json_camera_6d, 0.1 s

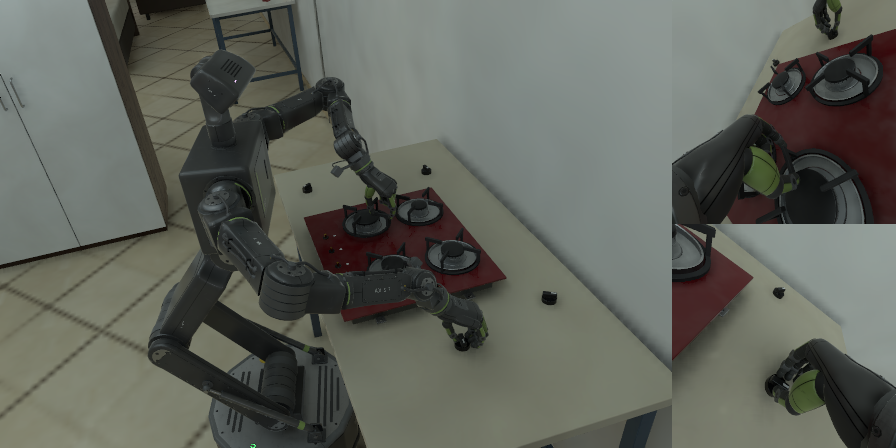R 291 259 1266, 12 82 56, 99 -16 3, 14, tips 15 33 123, 21 61 124, 4 64 124, -13 65 122, -27 67 109. L 134 -30 1593, 9 82 57, -86 -22 46, 27, tips 15 -17 124, 15 -72 125, 6 -45 63, -10 -43 56, -22 -42 51. Base. Camera 983, -11 -82 -56
{"right": {"position": [0.291, 0.259, 1.266], "rotation": [-0.115, -0.554, 0.825, 0.987, -0.160, 0.030], "gripper": 0.014, "thumb": [0.015, 0.033, 0.123], "index": [0.021, 0.061, 0.124], "middle": [0.004, 0.064, 0.124], "ring": [-0.013, 0.065, 0.122], "little": [-0.027, 0.067, 0.109]}, "left": {"position": [0.134, -0.030, 1.593], "rotation": [-0.497, 0.535, -0.684, -0.863, -0.220, 0.455], "gripper": 0.027, "thumb": [0.015, -0.017, 0.124], "index": [0.015, -0.072, 0.125], "middle": [0.006, -0.045, 0.063], "ring": [-0.010, -0.043, 0.056], "little": [-0.022, -0.042, 0.051]}, "base": [0.000, 0.000, 0.000]}

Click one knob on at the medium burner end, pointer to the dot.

{"right": {"position": [0.291, 0.262, 1.270], "rotation": [-0.115, -0.554, 0.825, 0.986, -0.161, 0.029], "gripper": 0.013, "thumb": [0.015, 0.033, 0.124], "index": [0.021, 0.060, 0.125], "middle": [0.004, 0.061, 0.125], "ring": [-0.013, 0.060, 0.122], "little": [-0.027, 0.062, 0.109]}, "left": {"position": [0.134, -0.031, 1.593], "rotation": [-0.497, 0.535, -0.684, -0.863, -0.223, 0.453], "gripper": 0.012, "thumb": [0.017, -0.044, 0.117], "index": [0.018, -0.046, 0.117], "middle": [0.006, -0.045, 0.063], "ring": [-0.010, -0.043, 0.056], "little": [-0.021, -0.042, 0.051]}, "base": [0.000, 0.000, 0.000]}
